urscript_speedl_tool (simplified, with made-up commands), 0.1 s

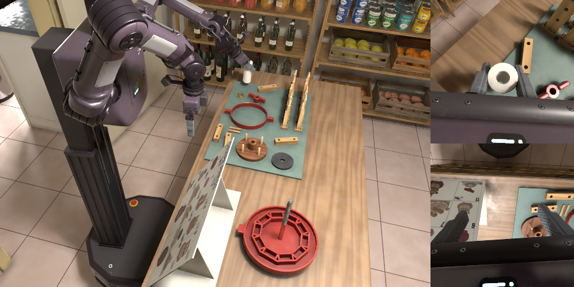R -57 759 891, 0 100 0, 13 0 99, 110. L 182 885 1439, 62 74 25, 36 0 -93, 37. Base. Camera 1856, 1 70 72, 100 -2 0

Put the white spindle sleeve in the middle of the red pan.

right: speedl(in_tool([0.000, 0.000, 0.000, 0.00, 0.00, 0.00]), a=5)
right: rq_move(0)
left: speedl(in_tool([0.077, -0.022, -0.204, -0.27, 0.00, 0.31]), a=5)
left: rq_move(191)
set_base([0.000, 0.000, 0.00])
